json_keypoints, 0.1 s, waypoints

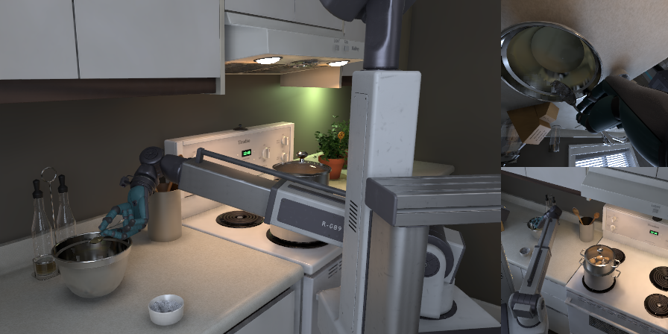R 190 721 172, -75 66 -10, -22 -38 -90, 0, tips 15 40 122, 23 54 121, 6 53 123, -8 29 65, -17 31 57. Camera -775 485 538, 97 -11 -22, -11 -99 0
{"arm": {"points": [279.7, 641.4, 184.0, 192.4, 724.3, 181.4, 188.1, 716.8, 163.4], "thumb": [15.0, 40.2, 121.9], "index": [23.5, 54.3, 121.0], "middle": [5.8, 53.4, 122.6], "ring": [-7.7, 28.7, 64.7], "little": [-16.6, 30.7, 56.7]}}

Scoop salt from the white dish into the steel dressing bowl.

{"arm": {"points": [287.4, 648.9, 187.5, 206.6, 738.1, 189.6, 197.6, 728.1, 174.8], "thumb": [15.7, 50.2, 118.6], "index": [22.5, 51.1, 120.3], "middle": [5.3, 47.8, 119.6], "ring": [-8.0, 29.0, 63.2], "little": [-16.2, 30.2, 58.3]}}
